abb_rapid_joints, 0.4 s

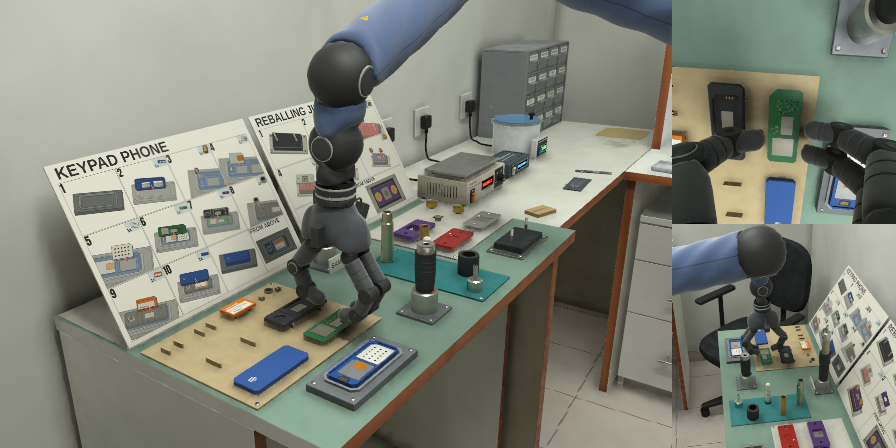R joints 112 32 -122 119 -64 5 4, 669 -147 35, 4 -1 -100, -98 19 -4, 41, tips 0 -32 159, 15 31 160, -15 31 160. Torso joints 566. Camera 268 654 508, 41 -84 -35, -90 -43 -3
MoveAbsJ [112.4,32.5,-122.3,118.8,-64.4,4.5,3.6], vmax, fine, tool0;
g_MoveTo 40.7;
Set_thumb [0.0,-32.4,158.6];
Set_index [15.2,30.8,159.9];
Set_middle [-15.2,30.8,159.9];
Set_torso [565.8];

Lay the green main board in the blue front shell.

MoveAbsJ [111.9,32.5,-122.4,118.4,-64.2,4.6,3.3], vmax, fine, tool0;
Set_thumb [0.0,-32.3,158.6];
Set_index [15.2,30.9,159.8];
Set_middle [-15.2,30.9,159.9];
